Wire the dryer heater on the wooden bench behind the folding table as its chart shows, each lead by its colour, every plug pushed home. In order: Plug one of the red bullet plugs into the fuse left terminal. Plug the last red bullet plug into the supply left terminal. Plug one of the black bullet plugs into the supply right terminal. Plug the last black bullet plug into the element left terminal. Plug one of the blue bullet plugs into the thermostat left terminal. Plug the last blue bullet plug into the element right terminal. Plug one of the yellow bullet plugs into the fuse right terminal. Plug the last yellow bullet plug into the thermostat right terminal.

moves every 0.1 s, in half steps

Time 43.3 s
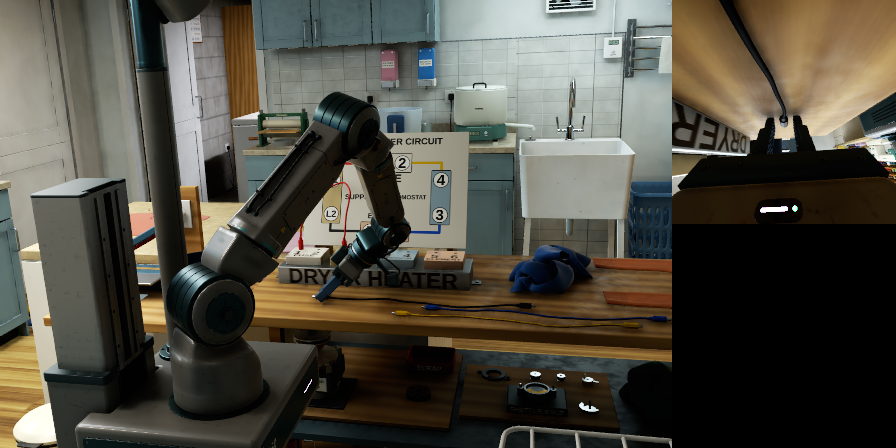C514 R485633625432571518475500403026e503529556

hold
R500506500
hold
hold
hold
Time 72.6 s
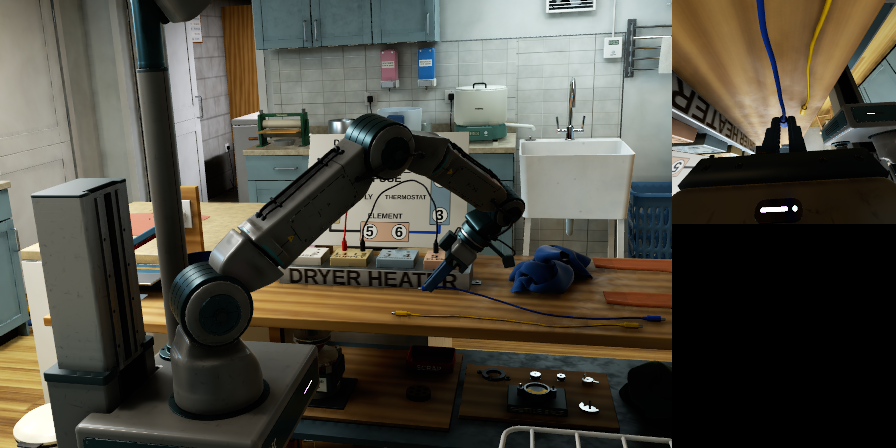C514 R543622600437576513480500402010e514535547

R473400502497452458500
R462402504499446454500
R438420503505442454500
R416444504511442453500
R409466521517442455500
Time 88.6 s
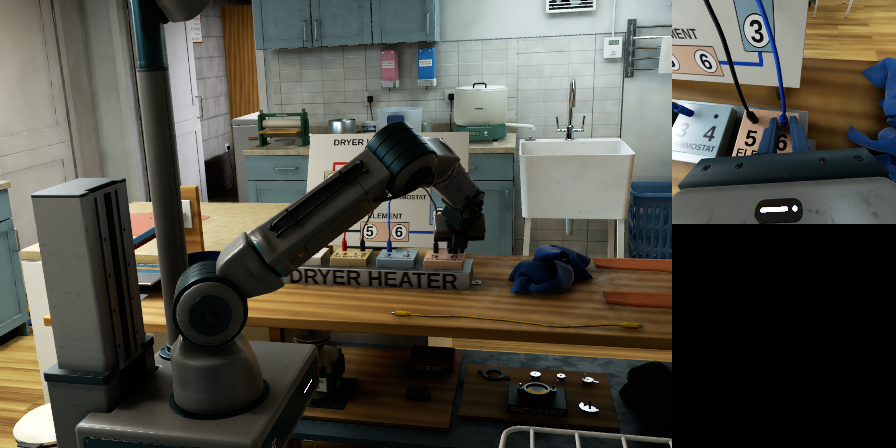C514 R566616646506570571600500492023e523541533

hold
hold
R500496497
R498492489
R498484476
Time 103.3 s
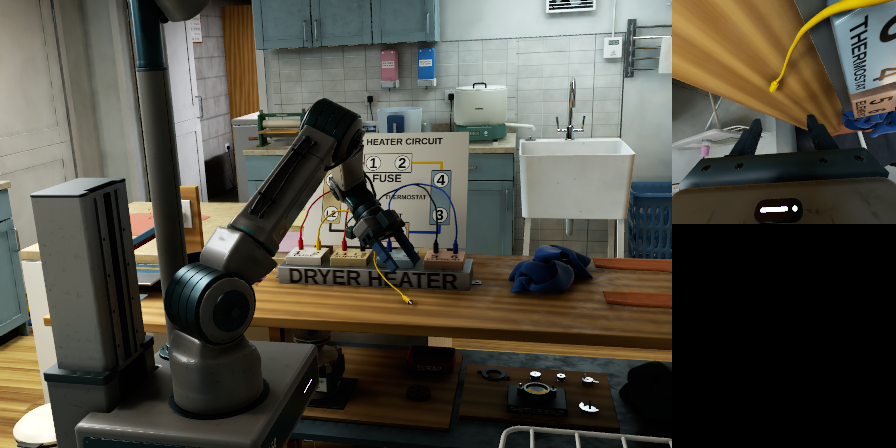C514 R534615617551570450570500572065e496533568

R500512500
R500510500
R500508500
R500506500
hold
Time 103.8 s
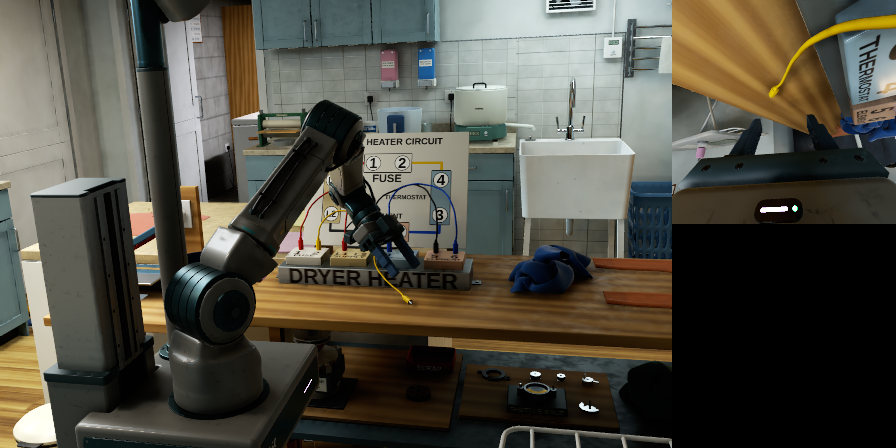C514 R534618617551570451569500572065e496534569

hold
hold
R500520487502504501466
R503542477502510501500
R505550474500512500500e522524501
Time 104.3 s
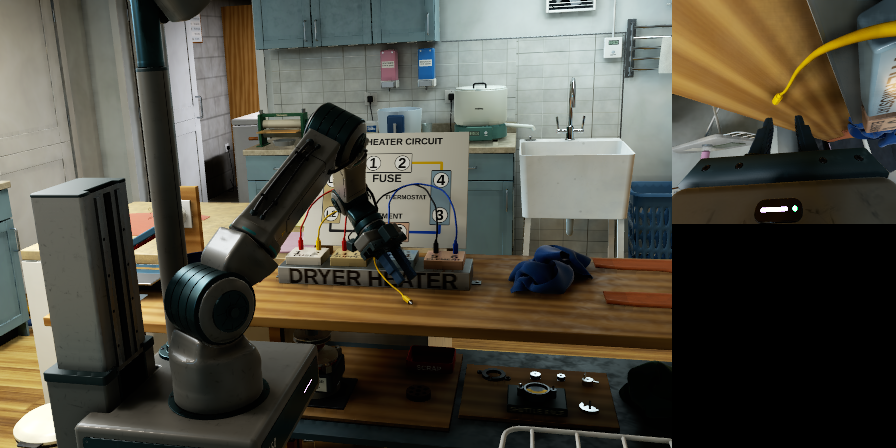C514 R534624614549571449572500569031e497535569

R503548480501510498500
R500538487500506500500
R499524494
R500514500
R500508500501500498479
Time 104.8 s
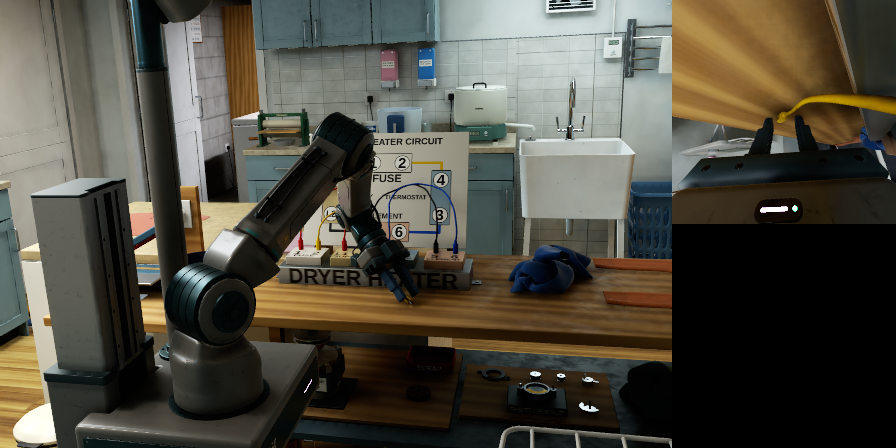C514 R534631611547571447575500566028e500539570

hold
hold
hold
R500500500
R500508500
R500514500
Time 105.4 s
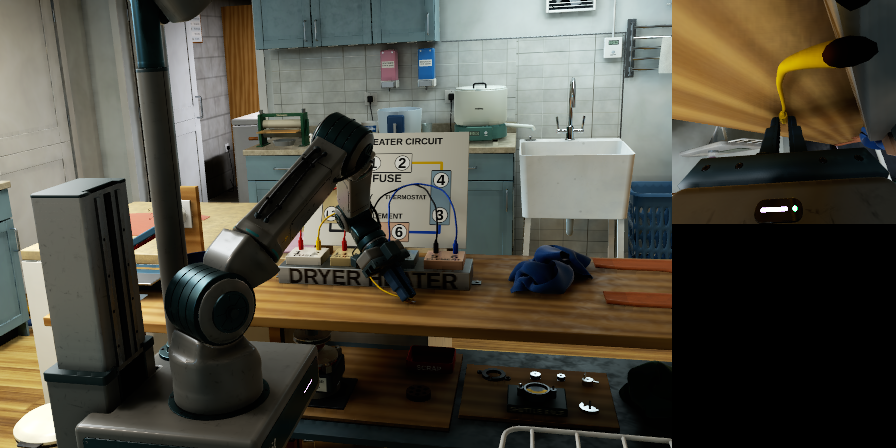C514 R534632612548571447575499566012e500540571

R498518499
R498516499500500503497
R498510499
R498506499500500503494
R498506499499500502494
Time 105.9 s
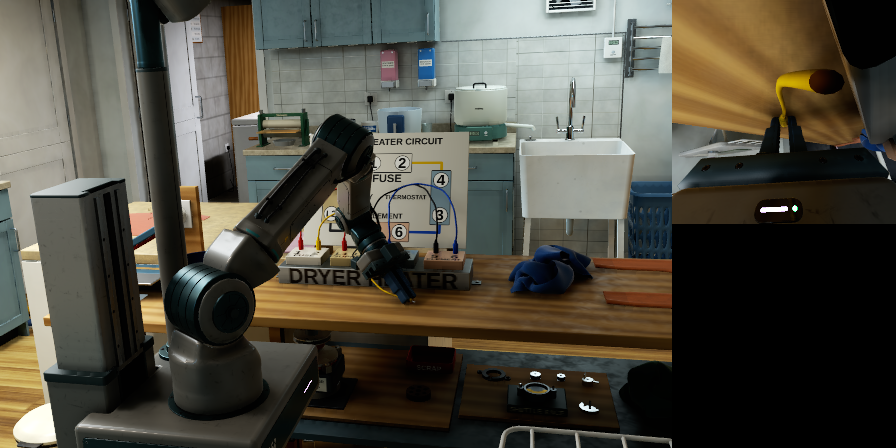C514 R534633612547571447575499566011e501540571

R498506499500500500494
R498506499502500501500
hold
hold
R499488502503500502500
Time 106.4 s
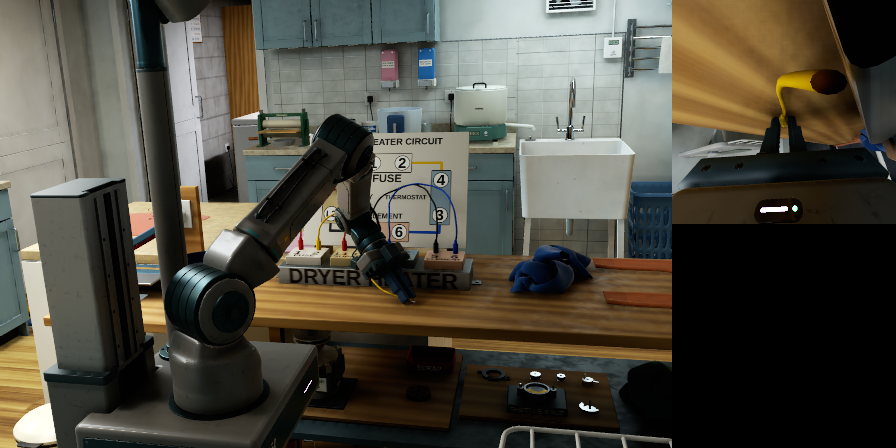C514 R534633612548571448575499566011e500540571

R499470504508500506500
R503444510519506515500
R503428512531514526500
R502414517543520535500
R503408520551524539500e520452407
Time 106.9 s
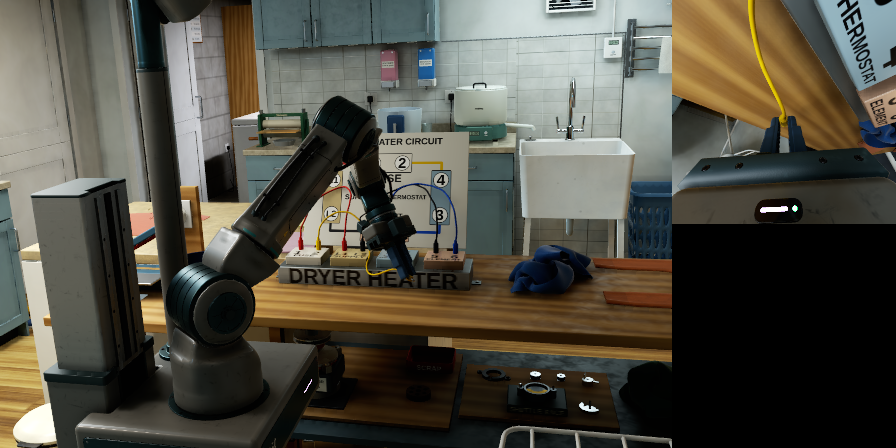C514 R535618615530588462580499560011e502530558

R504408528557526538500e522462409
R504416541561526536500e522476419
R506436562563526533500
R510458580563526530500
R511482594565526527500
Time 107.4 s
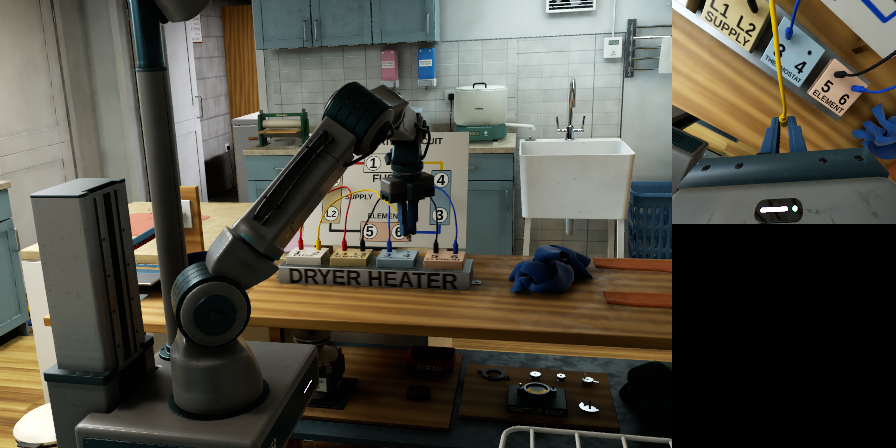C514 R536598628497599512593498538011e508525540

R513500598565526524500
R511514594565526520500
R509526587565526517500
R503540562554524511500
R499548537540518507500
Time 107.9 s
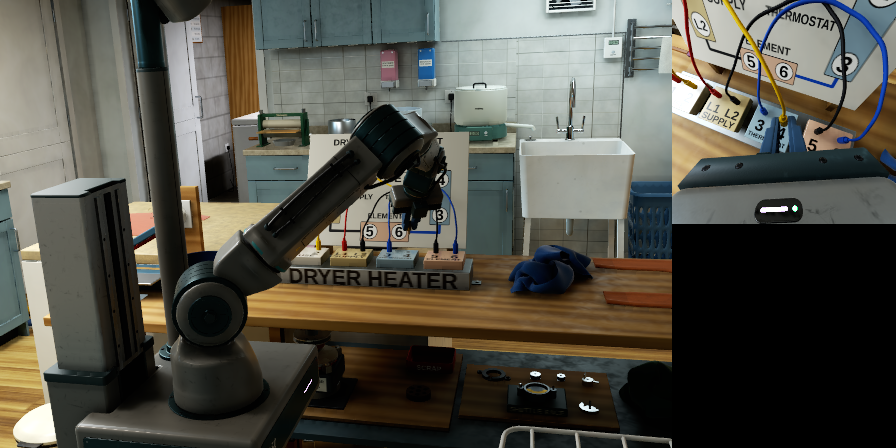C514 R539603651491576564599499515011e519535532

R497544518522510504500
R497536508509504502500
R499524502
R497516500
R498510499
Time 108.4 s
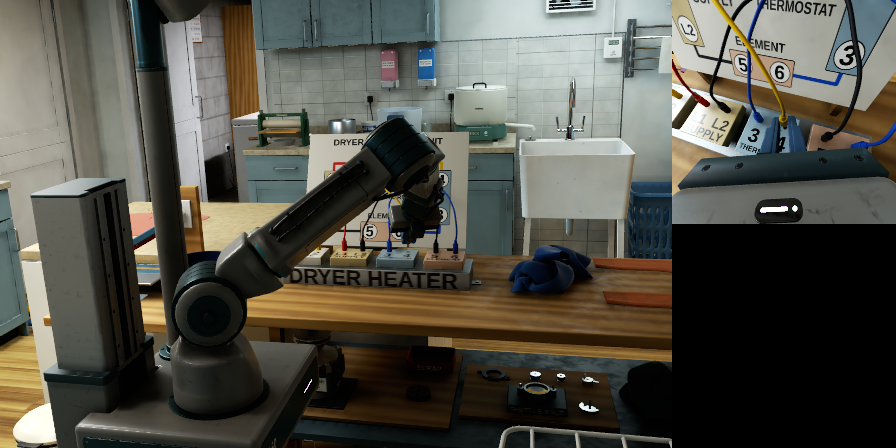C514 R539610653493569572600499510011e522539531

R498508499
R500504500
hold
hold
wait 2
R501504498
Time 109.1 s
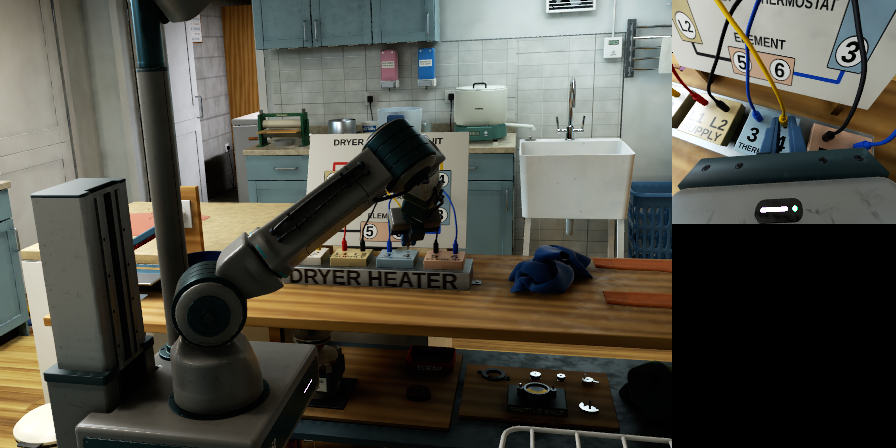C514 R539612653493569572600500510011e523540532

R503508500
R503510500
R500510500
R498510499
R501514498
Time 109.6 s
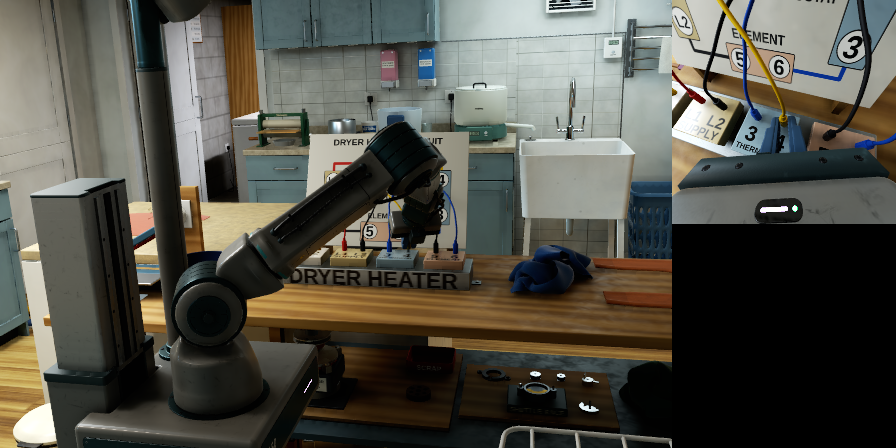C514 R539614653493569572600499510011e523541532

R501516498
R501518498
R501520498
R501524498
R501528498
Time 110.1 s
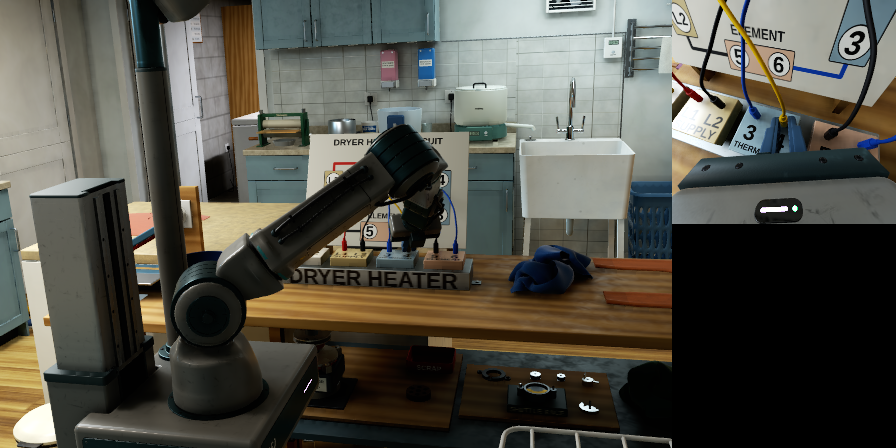C514 R539616653493568573600499510011e524542532

R501524498
R501528498
R501534498
R502502501497500500500
hold
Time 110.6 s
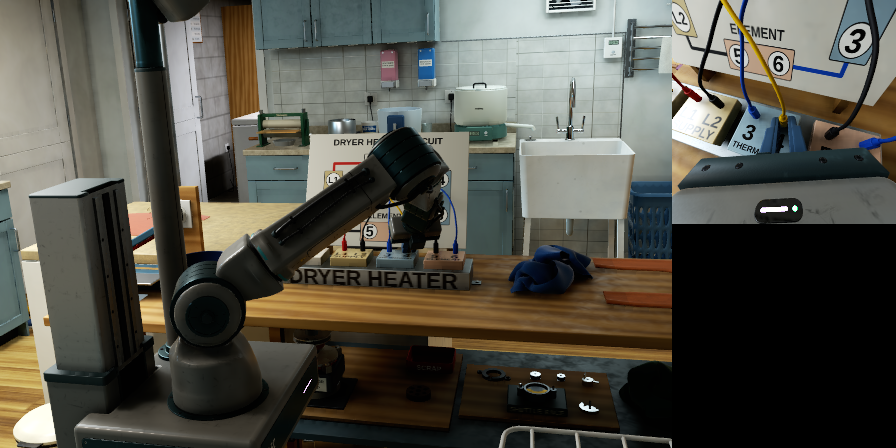C514 R539616653493567574600499510011e525543531

R502502501496500499500
hold
hold
hold
R501500498497500500500
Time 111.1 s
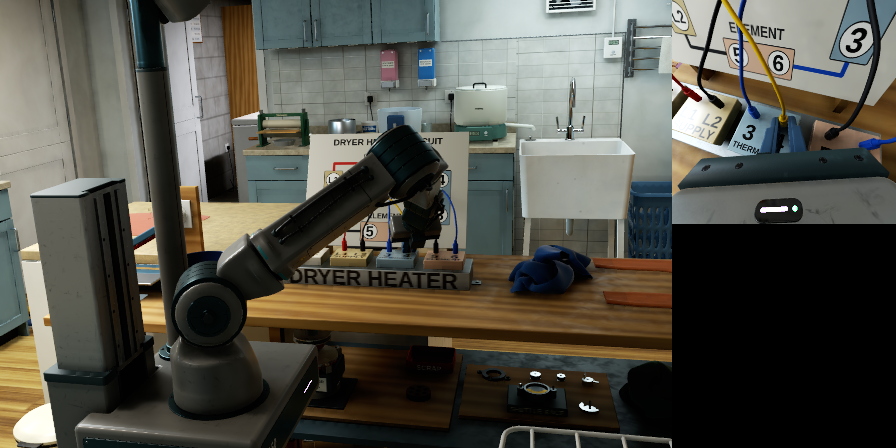C514 R539616654493568573600500510011e524542532

hold
hold
R501500498498502499512
hold
R498498499500500500500
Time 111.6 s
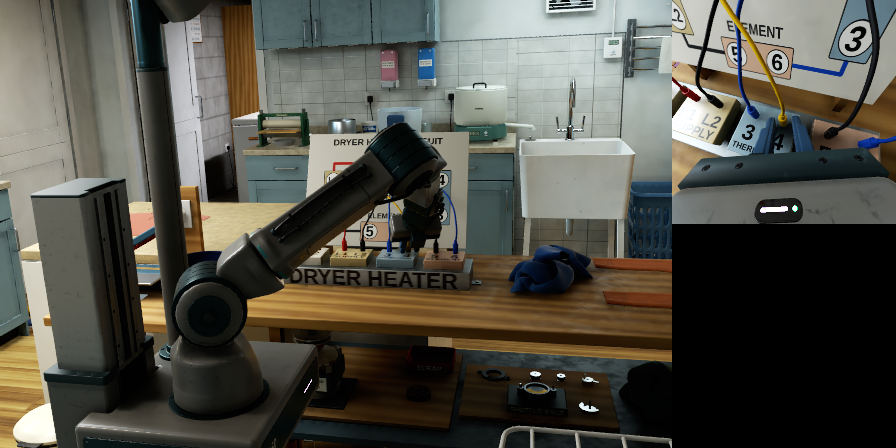C514 R539616653494569572600500509023e524541533

hold
R501496496
R502482474
R501464448
R493444417498502499500
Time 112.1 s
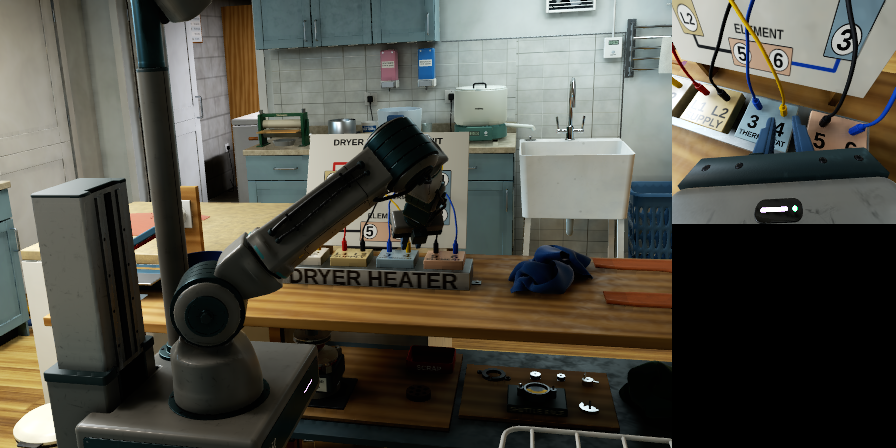C514 R539611646494569572600500509023e523539527

R477432397496506499529
R454430392496510499500
R435434398494512501540
R424442405492514501529
R424448412492514501532
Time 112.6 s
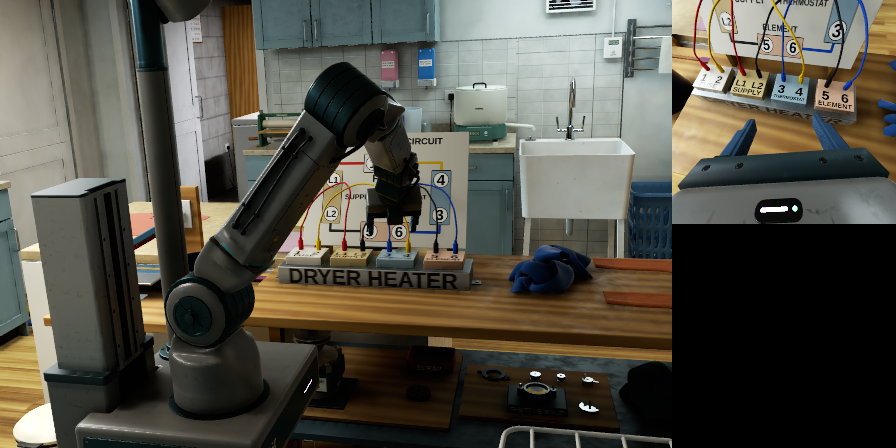C514 R527594621501572569600499499081e502516504

R438460430492512501500
R456474452494510501500
R479488479496506502500
R492496494
hold
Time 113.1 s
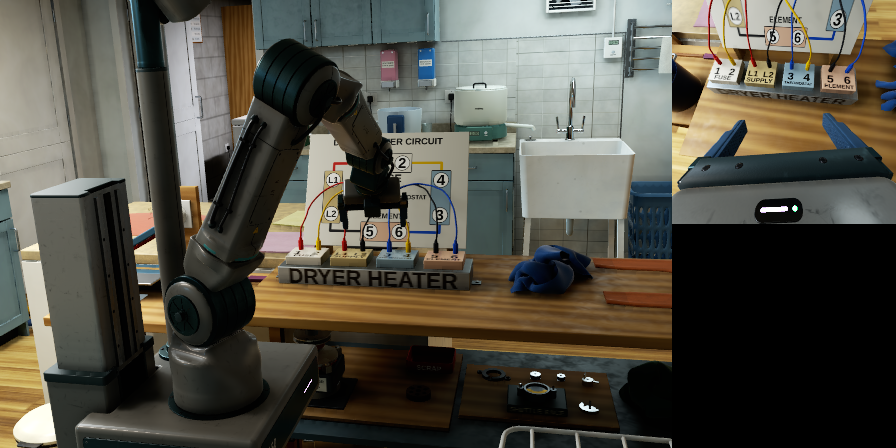C514 R517588610506575566600499492110e486507497

hold
hold
hold
hold
hold
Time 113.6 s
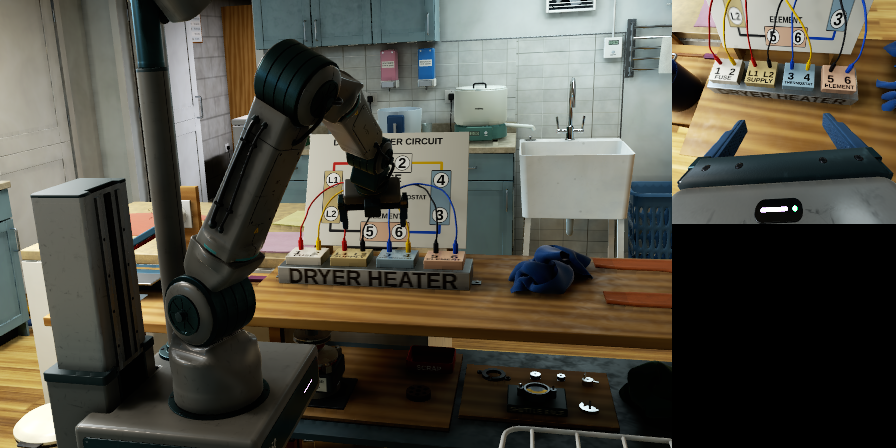C514 R517588610506575565600500492110e486507497

hold
hold
hold
hold
hold
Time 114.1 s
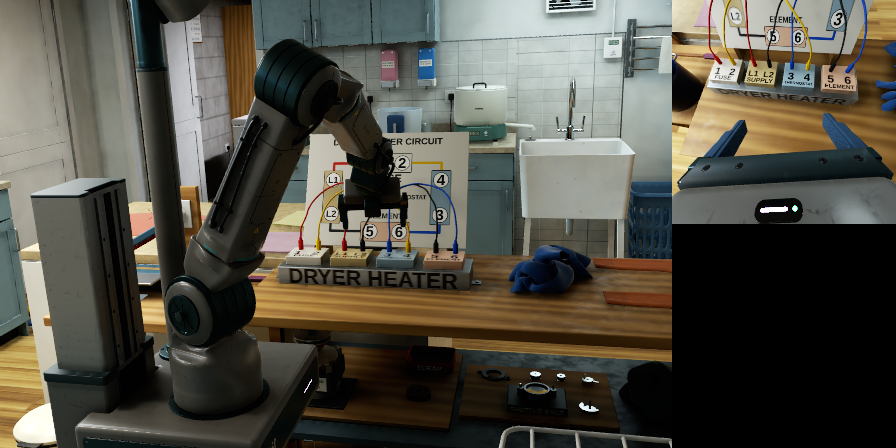C514 R517588610506575565600500492110e486507497

done
